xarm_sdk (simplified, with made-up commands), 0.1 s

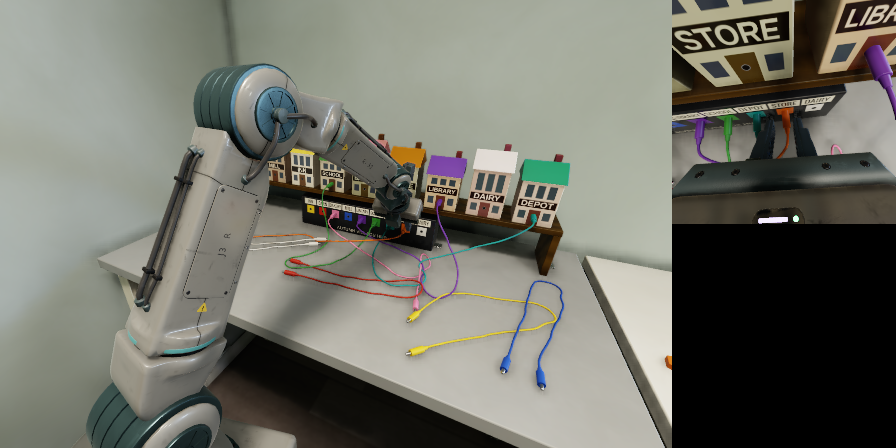R 644 -274 80, 63 -18 -75, -28 -96 0, 24. Base. Camera -112 -253 430, 88 19 -43, 21 -98 1
arm.set_servo_cartesian([644.4, -274.0, 80.4, -179.8, -41.2, -16.2])
arm.set_gripper_position(187)
base.move(0.0, 0.0, 0.0)

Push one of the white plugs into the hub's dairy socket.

arm.set_servo_cartesian([628.9, -248.7, 107.4, -179.7, -40.7, -19.8])
base.move(0.1, 0.0, 0.0)
